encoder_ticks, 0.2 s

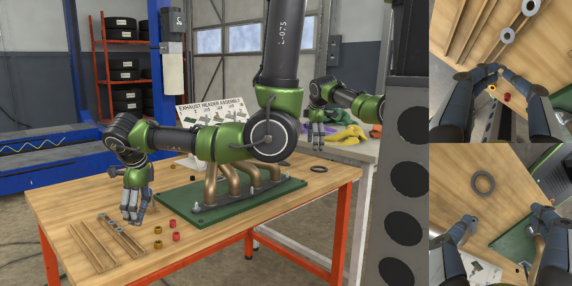R joints 20 -15 117 -14 -64 -159, 402 -365 132, 0 0 -100, -77 64 0, 100, tips 0 -59 145, 12 58 147, -12 58 146. L joints 33 -3 96 31 -91 91, 405 391 60, -8 14 -99, 55 -82 -16, 7, tips 0 13 146, 12 -11 146, -12 -11 147. Torso joints 689. Base. Camera -311 693 453, 76 -60 -25, -62 -78 -1
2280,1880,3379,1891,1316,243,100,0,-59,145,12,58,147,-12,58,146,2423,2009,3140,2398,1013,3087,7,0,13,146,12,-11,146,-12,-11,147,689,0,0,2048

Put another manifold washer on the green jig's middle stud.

2280,1880,3380,1892,1316,243,100,0,-59,145,12,59,146,-12,58,146,2339,1987,3169,2322,877,2808,0,0,4,142,12,-5,144,-12,-3,144,689,0,0,2048
